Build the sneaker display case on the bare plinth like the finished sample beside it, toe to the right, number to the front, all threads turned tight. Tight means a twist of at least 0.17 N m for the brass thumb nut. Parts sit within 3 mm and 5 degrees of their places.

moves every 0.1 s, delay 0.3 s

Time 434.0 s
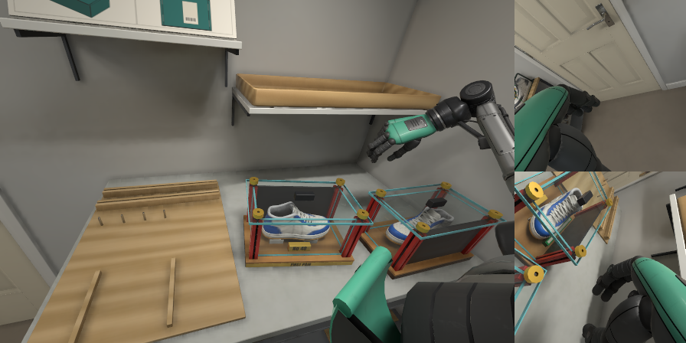C531 R595568386497591542400500491037t515521624i523573625m506573625r490540566l479539560e607557298 L358523230500600501566501425096t515512623i521394624m504394625r487393622l472396602e393540162 E458526

hold
hold
R497500499499500500500
R490500497496500500500
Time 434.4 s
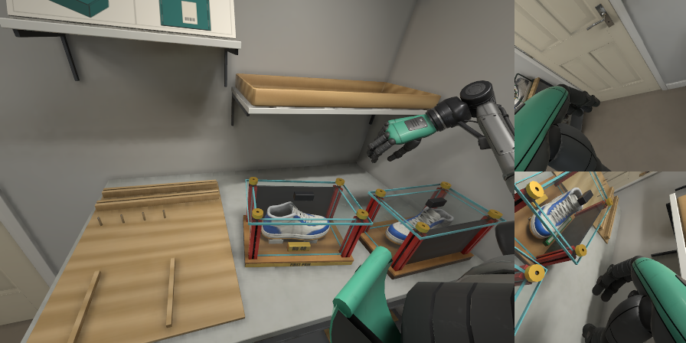C531 R596568386497591542400500491037t515521624i523573625m506573625r490540566l479539560e607557299 L358523230500600501566501425096t515512623i521394624m504394625r487393622l472396602e393540163 E458526

R478500494492500499500
R465500491488500499500
R455502489484500499500
R451504488482500499500
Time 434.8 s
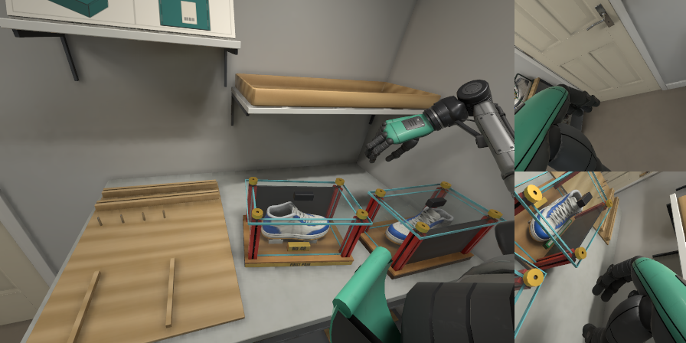C531 R593568385497592538400500492037t515521624i523573625m506573625r490540566l479539560e607556299 L358523230500600501566501425096t515512623i521394624m504394625r487393622l472396602e393540162 E458526

R456507490482500499500
R464509492483500499500
R477509496486500499500
R488506498490500499500
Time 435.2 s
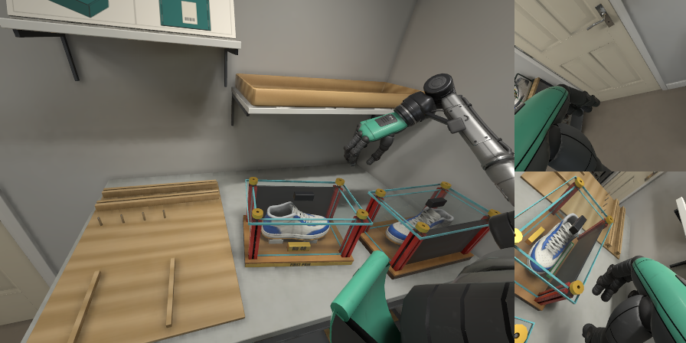C531 R576569380499598518400501491037t515521624i523573625m506573625r490540566l479539560e606554301 L358523230500600501566501425096t515512623i521394624m504394625r487393622l472396602e393540162 E458526

R497504500494500500500
hold
hold
hold
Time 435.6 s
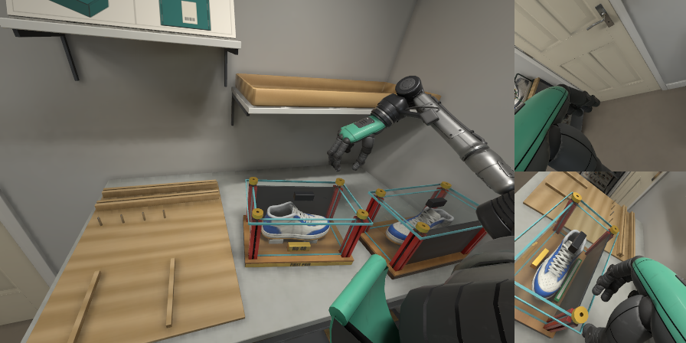C531 R567573378501600500400501492037t515521624i523573625m506573625r490540566l479539560e603550306 L358523230500600501566501425096t515512623i521394624m504394625r487393622l472396602e393540162 E458526

R499506500t500502500i500498500m500498500
R499513500501500500500t500504500r500500499l500500499
R500521499t500502500
R500523499t500503500m500498500e503508494
R500520499t500499500m500500499
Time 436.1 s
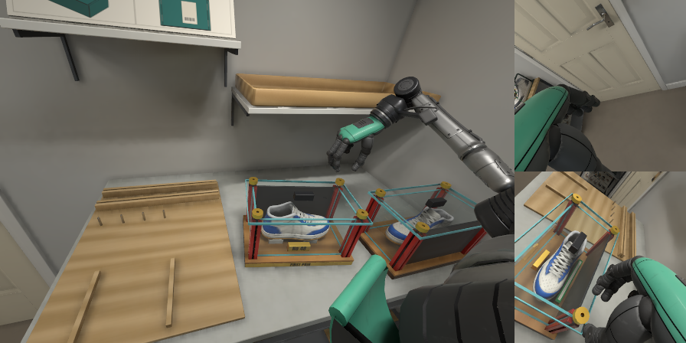C531 R567574378501600499400501491037t515521624i523573625m506572625r490540566l479539560e603550306 L358523230500600501566501425096t515512623i521394624m504394625r487393622l472396602e393540163 E458526

R500514500m500501500r500500501
R500507500m500501500
hold
hold
